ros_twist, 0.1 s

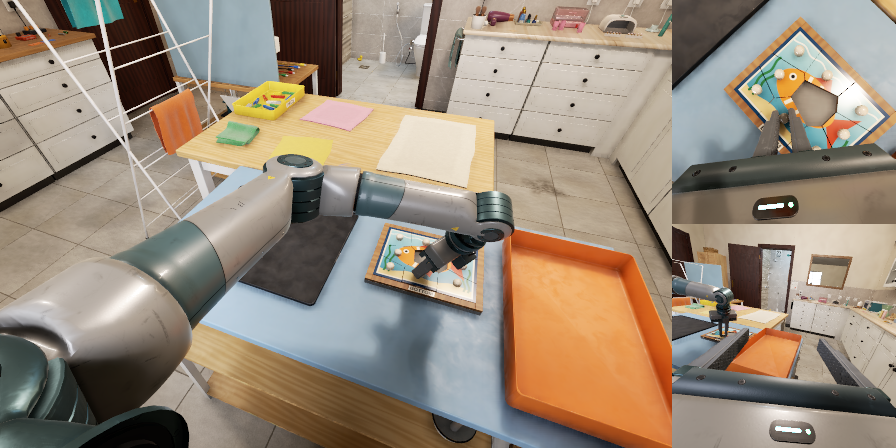R 339 -450 272, 93 36 -7, 36 -93 -3, 128. L 651 60 40, 18 33 -93, 88 -48 0, 18. Base. Head 26 43. Camera 128 34 636, 66 32 -68, 44 -90 0

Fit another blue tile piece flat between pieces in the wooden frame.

right_twist: {linear: {x: 0.000, y: 0.000, z: 0.000}, angular: {x: 0.00, y: 0.00, z: 0.00}}
right_gripper: {position: 0.128}
left_twist: {linear: {x: 0.000, y: -0.001, z: -0.005}, angular: {x: 0.00, y: 0.00, z: 0.00}}
left_gripper: {position: 0.000}
cmd_vel: {linear: {x: 0.000, y: 0.000}, angular: {z: 0.00}}
head: {pan: 0.00, tilt: 0.00}
